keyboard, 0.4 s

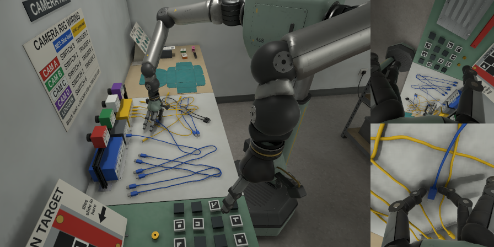R -201 774 1022, 0 100 0, -45 -1 -89, 23, tips 0 -21 145, 23 103 129, 0 19 146, -23 103 129. L 136 457 300, -1 100 0, -92 -1 -40, 126, tips 0 76 145, 23 -102 129, 0 -74 147, -23 -102 129. Base. Camera 791, -3 62 78, 100 5 0

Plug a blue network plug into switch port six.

R> x12 thumb 0 6 0 middle 0 -7 0
